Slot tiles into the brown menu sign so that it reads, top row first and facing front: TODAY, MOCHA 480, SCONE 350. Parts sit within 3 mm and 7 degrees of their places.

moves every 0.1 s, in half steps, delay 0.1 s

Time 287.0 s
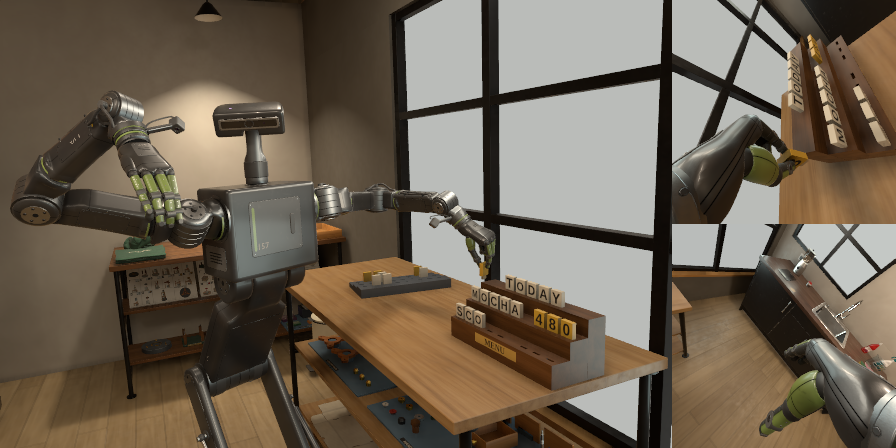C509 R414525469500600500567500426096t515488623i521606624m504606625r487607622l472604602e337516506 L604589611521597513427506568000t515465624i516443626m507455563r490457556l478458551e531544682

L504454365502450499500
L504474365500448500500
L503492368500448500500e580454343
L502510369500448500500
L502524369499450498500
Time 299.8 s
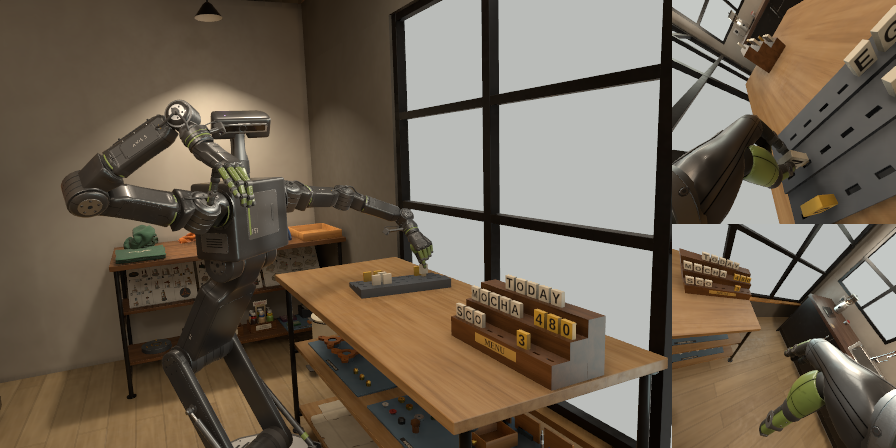C509 R433525527500600500588500453096t515488623i521606624m504606625r487607622l472604602e347517535 L579620741526597500478506597001t515466624i516444625m506455563r490458556l478458551e498547752

L503454448500474500500
L505472424500470500500
L504478402500466503500
L501482394498466501500
L499484398499468498500
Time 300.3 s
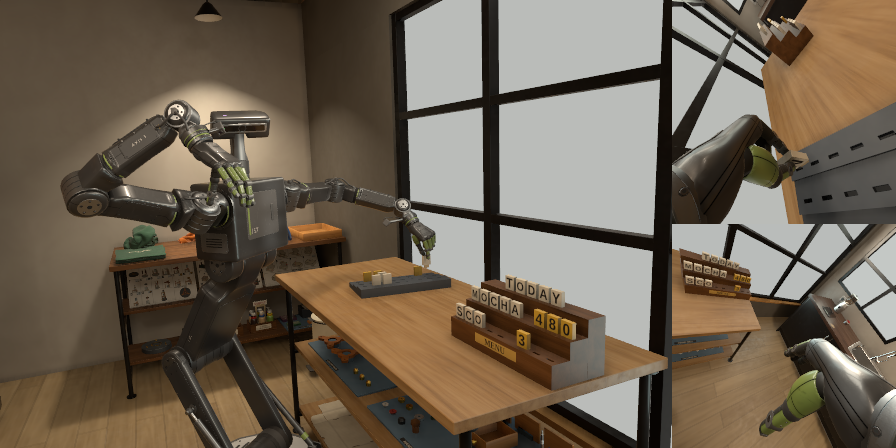C509 R433525527500600500588500453096t515488623i521606624m504606625r487607622l472604602e347517535 L580608725524597507454505589001t515466624i516444625m506455563r490458556l478458551e490540758

L496486405500468500500
L495488406500470500500
L492490406500470500500
L487492402500468500500
L482492396500468500500
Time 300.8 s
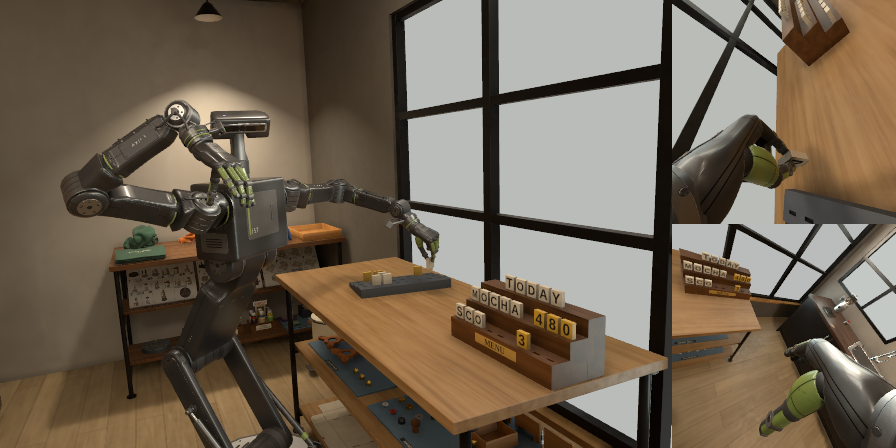C509 R433525527500600500588500453096t515488623i521606624m504606625r487607622l472604602e347517535 L579605698521597513431506572001t515466624i516444625m506455563r490458556l478458551e494542755

L481494402500470500500
L484496415499474498500
L486498438499482498500
L488502464500490500500
L494502485
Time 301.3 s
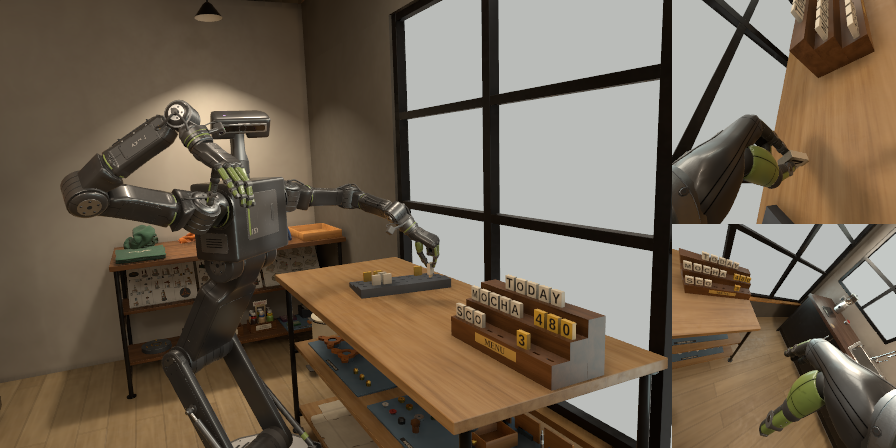C509 R433525527500600500588501453096t515488623i521606624m504606625r487607622l472604602e347517535 L574604674518597517415506553001t515466624i516444625m506455563r490458556l478458551e506547744

L496500495
hold
hold
hold
Lt503485495i502514495r499499499
L500498503
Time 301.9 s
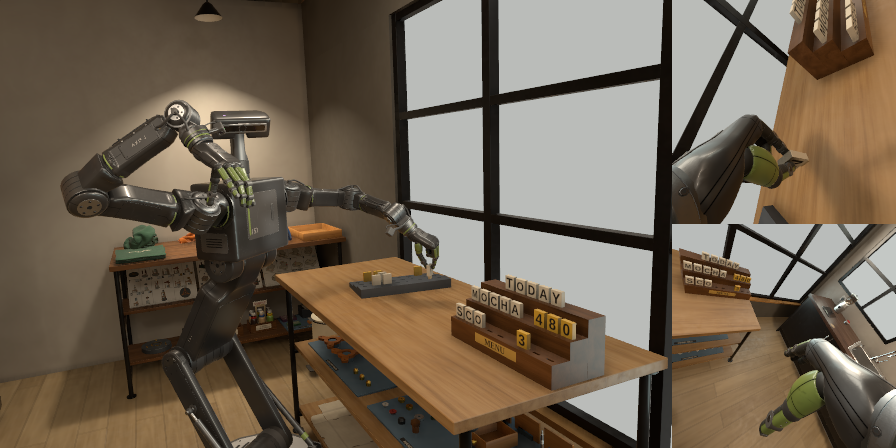C509 R433525527500600500588500453096t515488623i521606624m504606625r487607622l472604602e347517535 L573604672517597517414506551001t515466624i516444625m506455563r490458556l478458551e507548743

L501500504
hold
hold
L498498501
B503497501
B510491503
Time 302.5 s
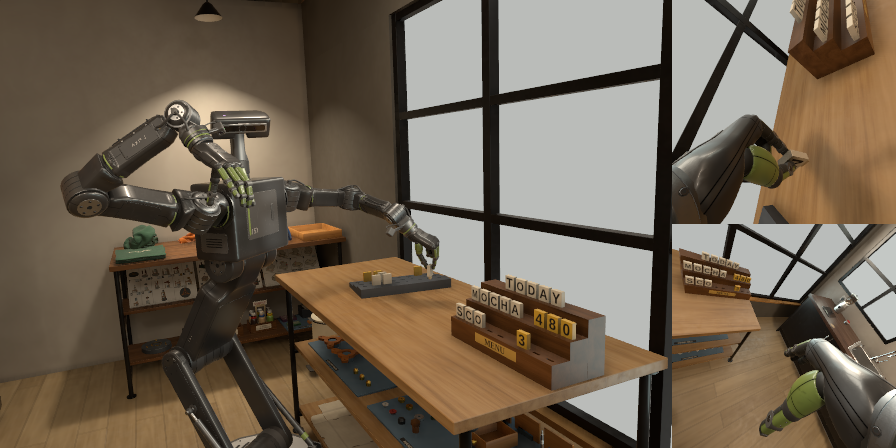C509 R433525527500600500588500453096t515488623i521606624m504606625r487607622l472604602e347517535 L574605672517597517414506551001t516466624i516444626m506455563r489457556l478458551e507548743

B521482507
B530474510
B538467512
B543463513
B545461514
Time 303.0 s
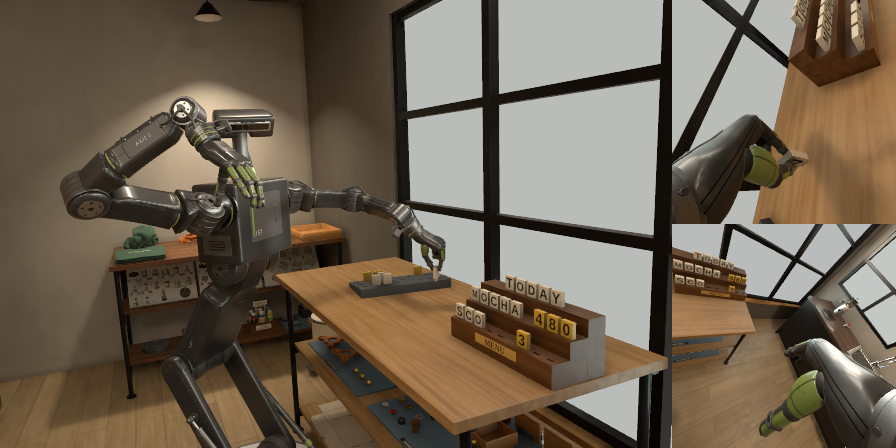C509 R442525512500600500590500456096t515488623i521606624m504606625r487607622l472604602e357517517 L578605661517597518413506549001t516466624i516444626m506455563r489457556l478458551e510548729

B545461514
B542464513
B537468512
B530474509
B521482506
